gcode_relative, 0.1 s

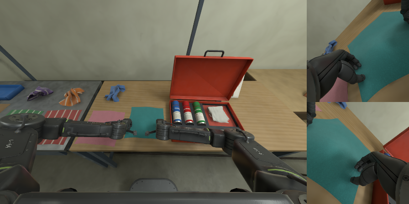R 442 -32 14, 2 1 -100, 100 -1 2, 25, tips 12 20 105, 18 58 106, 3 57 106, -10 57 102, -23 59 92. L 444 156 13, 1 0 -100, -100 1 -1, 23, tips 12 -21 105, 18 -56 105, 4 -57 105, -10 -57 102, -23 -59 92. Base. Head 0 49. Camera 130 0 636, 66 0 -75, 0 -100 0

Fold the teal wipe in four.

T1 G91 G1 X-11.0 Y-0.2 Z-0.8 A0.0 B0.0 C0.0 S27.7
T1 M100 (thumb) 0.9 -0.9 -0.3
T2 G91 G1 X-12.1 Y-0.1 Z0.0 A0.0 B0.0 C0.0 S26.9
